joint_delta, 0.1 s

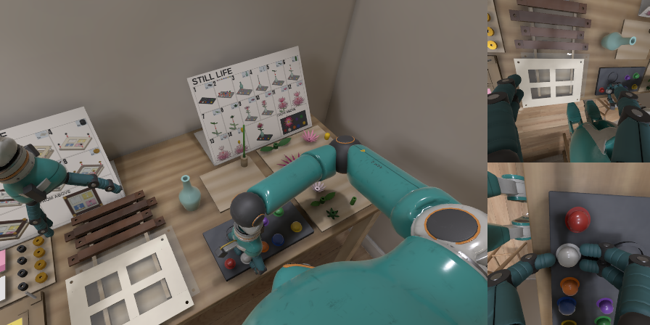R joints 82 35 -70 123 70 -96 95, 323 -19 14, 0 1 -100, 99 12 0, 30, tips 0 -24 129, 12 23 131, -12 22 131. L joints 102 85 -61 100 -66 93 -47, 479 273 266, 2 -24 -97, 0 -97 24, 126, tips 0 75 145, 12 -74 147, -12 -74 147. Torso joints 436. Base. Camera 46 133 750, 59 -31 -75, -48 -88 -1

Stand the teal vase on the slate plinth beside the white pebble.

R504501505502507496501501t500498500i500503500m500503500 B500500500
